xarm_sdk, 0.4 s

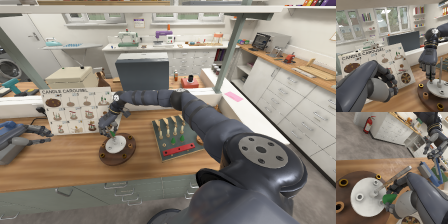R 618 -70 108, 3 6 -100, 3 100 6, 16, tips 14 28 124, 24 59 126, 6 59 125, -10 43 56, -22 42 51. L 686 153 211, -9 -62 -78, -69 60 -40, 5, tips 15 -37 125, 21 -57 126, 4 -57 126, -12 -57 122, -28 -60 109. Base. Head -41 43. Camera 114 -54 639, 55 -48 -68, -66 -75 0
right.set_servo_cartesian([618.0, -69.7, 108.4, 176.4, 1.7, 178.4])
right.set_gripper_position(139)
right.move_thumb(14.1, 28.5, 124.1)
right.move_index(23.8, 59.4, 125.7)
right.move_middle(5.9, 58.9, 125.1)
right.move_ring(-10.2, 43.1, 56.2)
right.move_little(-21.9, 42.0, 51.1)
left.set_servo_cartesian([685.6, 152.6, 211.0, -152.6, -29.0, -145.4])
left.set_gripper_position(42)
left.move_thumb(15.0, -37.1, 124.5)
left.move_index(21.0, -56.6, 125.5)
left.move_middle(4.1, -57.0, 125.6)
left.move_ring(-12.5, -57.5, 121.9)
left.move_little(-27.8, -59.8, 109.3)
base.move(0.0, 0.0, 0.0)
head.move(-41.4, 43.0)

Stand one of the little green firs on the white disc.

right.set_servo_cartesian([617.4, -71.1, 109.0, 176.3, 1.7, 178.4])
right.set_gripper_position(9)
right.move_thumb(15.2, 37.5, 122.0)
right.move_index(22.7, 53.7, 123.9)
right.move_middle(5.6, 56.2, 123.6)
right.move_ring(-10.4, 43.3, 56.0)
right.move_little(-21.5, 42.0, 51.0)
left.set_servo_cartesian([684.8, 152.5, 211.6, -152.6, -29.0, -145.4])
left.set_gripper_position(46)
left.move_thumb(14.7, -36.3, 125.1)
left.move_index(21.0, -56.8, 125.6)
left.move_middle(4.1, -57.1, 125.6)
left.move_ring(-12.5, -57.4, 121.9)
left.move_little(-27.8, -59.0, 109.3)
head.move(-41.3, 43.0)
